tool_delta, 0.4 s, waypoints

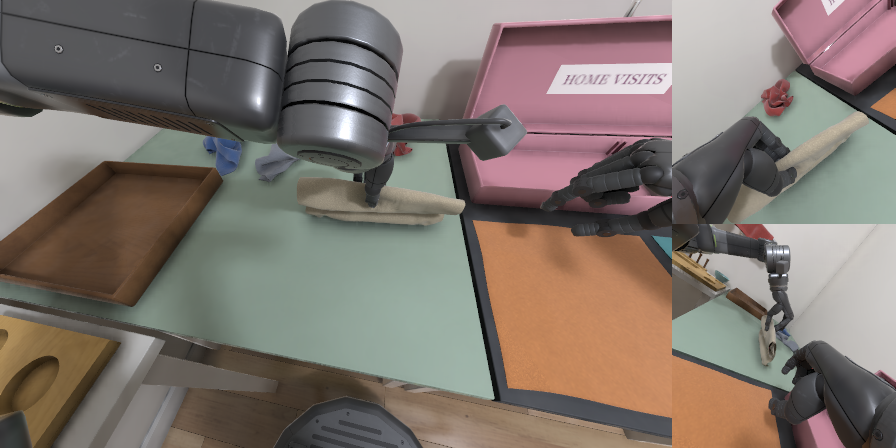R 286 245 186, -45 87 21, -78 -50 38, 25, tips 15 19 124, 15 75 125, 6 43 74, -10 40 66, -22 39 59. L 43 250 257, 2 100 8, -26 8 -96, 2, tips 16 -29 124, 21 -47 125, 4 -45 124, -13 -47 122, -28 -90 109. Base. Head 12 32. Camera 1116, -6 79 61, 100 7 0

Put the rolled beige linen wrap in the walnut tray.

R500500500500500500499t500500500i500500500m500500499r500500500l500499500 L500489497501500499498t501488497i499507497m500502499r500501500l500500500 B500500500
